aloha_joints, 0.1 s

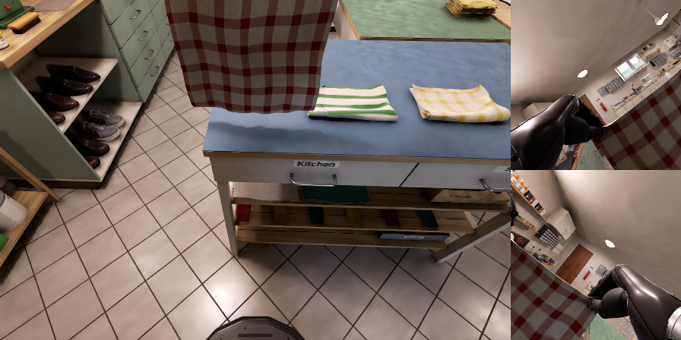R joints 130 41 -84 92 56 -52 53, 611 -128 1347, 74 19 -64, 62 17 76, 0, tips 16 39 125, 22 51 126, 3 48 126, -13 47 122, -28 49 109. L joints 113 37 -59 91 50 -62 41, 615 140 1346, 74 -21 -64, -62 17 -77, 0, tips 15 -42 126, 21 -52 126, 4 -51 127, -13 -47 122, -28 -49 109. Torso joints 227. Base. Head 0 46. Camera 124 4 1307, 62 0 -79, 0 -100 0
[1.981, 0.654, -1.036, 1.595, 0.877, -1.078, 0.724, 0.00, 0.015, -0.042, 0.126, 0.021, -0.052, 0.126, 0.004, -0.051, 0.127, -0.013, -0.047, 0.122, -0.028, -0.049, 0.109, 2.275, 0.714, -1.463, 1.607, 0.985, -0.915, 0.928, 0.00, 0.016, 0.039, 0.125, 0.022, 0.051, 0.126, 0.003, 0.048, 0.126, -0.013, 0.047, 0.122, -0.028, 0.049, 0.109, 0.227, 0.000, 0.000, 0.000, -0.001, 0.799]

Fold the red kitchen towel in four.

[1.981, 0.653, -1.037, 1.593, 0.876, -1.077, 0.724, 0.00, 0.016, -0.060, 0.120, 0.021, -0.042, 0.122, 0.004, -0.046, 0.124, -0.013, -0.047, 0.122, -0.028, -0.049, 0.109, 2.273, 0.715, -1.463, 1.606, 0.986, -0.914, 0.927, 0.00, 0.017, 0.055, 0.120, 0.020, 0.040, 0.122, 0.004, 0.044, 0.124, -0.013, 0.047, 0.122, -0.028, 0.049, 0.109, 0.227, 0.002, -0.029, 0.070, -0.001, 0.799]
